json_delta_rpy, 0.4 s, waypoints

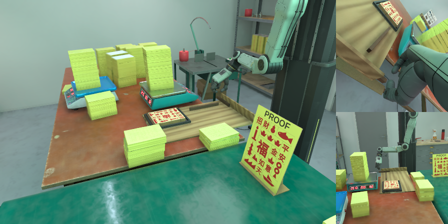R 17 -466 837, -5 -20 -98, 97 -25 0, 11, tips 23 34 129, 24 76 130, 8 52 89, -13 48 80. Base. Camera 1111 614 1439, -48 -76 -44, -83 55 -4

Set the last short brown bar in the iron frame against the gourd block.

{"arm": {"position": {"x": 3.7, "y": 4.6, "z": -42.6}, "grip": 0.06, "thumb": {"thumb_x": -0.9, "thumb_y": 1.9, "thumb_z": -0.2}, "index": {"index_x": -0.4, "index_y": 1.1, "index_z": -0.2}, "middle": {"middle_x": 0.0, "middle_y": -0.1, "middle_z": 0.0}, "ring": {"ring_x": 0.0, "ring_y": 0.0, "ring_z": -0.3}}}
